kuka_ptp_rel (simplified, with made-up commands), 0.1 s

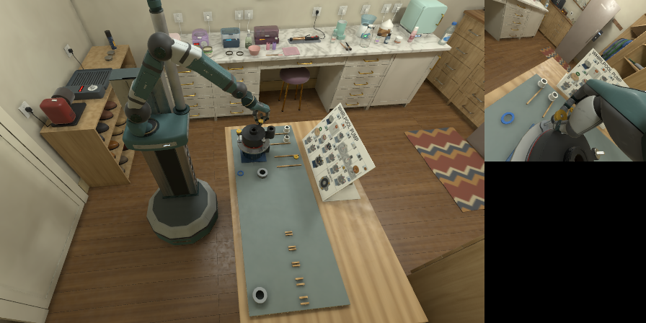R joints -90 26 106 11 0, 49 587 1075, 0 1 -100, 1 100 1, 11, tips 14 28 125, 17 63 126, 6 45 69. Torso joints 720. Base. Camera 985 396 1921, -62 6 -78, 10 99 0

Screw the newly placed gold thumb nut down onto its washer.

GRIP(0.0)
SET_thumb({thumb_x -2.9, thumb_y -16.6, thumb_z 3.9})
SET_index({index_x -2.9, index_y 15.7, index_z 3.9})
